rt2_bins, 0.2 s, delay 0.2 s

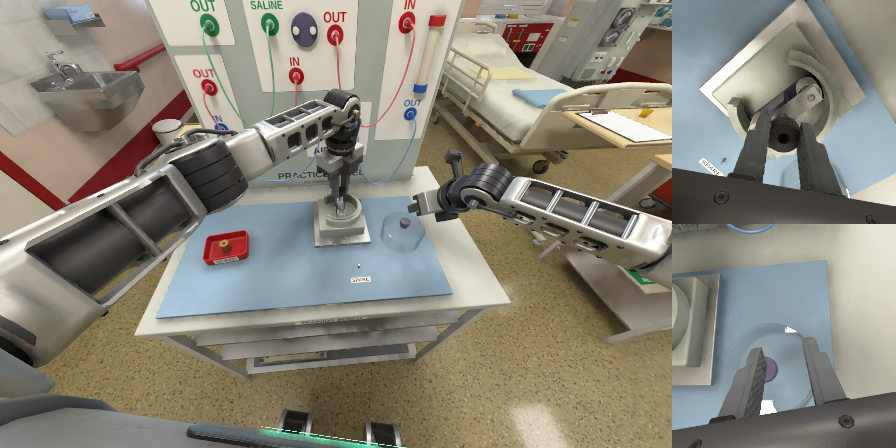R 556 -162 129, 57 22 -79, 36 -93 0, 34. L 583 48 144, 0 0 -100, 76 -65 0, 24. Base. Head 6 48. Camera 118 8 534, 66 7 -75, 11 -99 0

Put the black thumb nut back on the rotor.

0 128 128 128 128 128 128 177 128 128 125 128 128 86 255 128 128 128 128 128
